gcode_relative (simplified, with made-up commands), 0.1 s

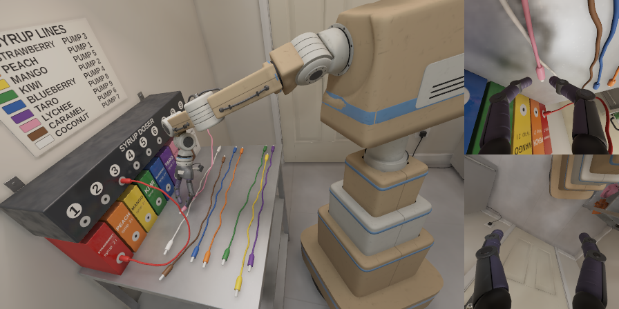R 272 -344 285, 0 0 -100, 0 100 0, 126, tips 0 -74 146, 0 74 147. L 146 736 35, -38 34 -86, -79 -60 12, 29, tips 0 21 146, 0 -24 147. Base. Camera -477 569 609, 82 -8 -57, -25 -94 -22

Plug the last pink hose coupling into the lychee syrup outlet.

T2 G91 G1 X0.5 Y0.1 Z-3.5 A-0.8 B1.0 C-0.1 S25.0
T2 M100 (index) 0.0 -1.7 0.0
